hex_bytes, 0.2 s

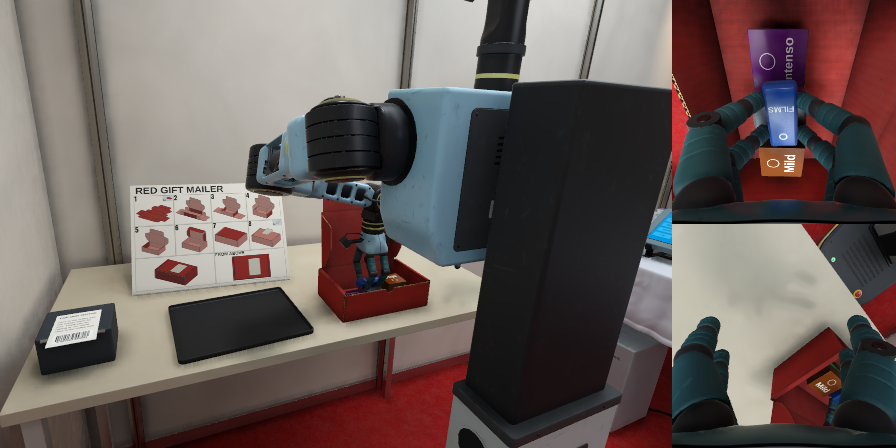R 334 367 992, 0 100 0, -36 0 -93, 112, tips 18 -66 131, 19 66 131, -19 66 131, -19 -66 131. L 106 427 938, 0 100 0, -41 0 91, 24, tips 19 17 131, 19 -23 131, -19 -21 131, -19 20 131. Base. Camera 1273, 1 28 96, 100 -4 0

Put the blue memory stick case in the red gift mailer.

8008008008008008001408008727FF80078E7FF8007957FF8008727FF8058057E2800800800EAB80185B82B80077C83D80077D84680087683D800800800
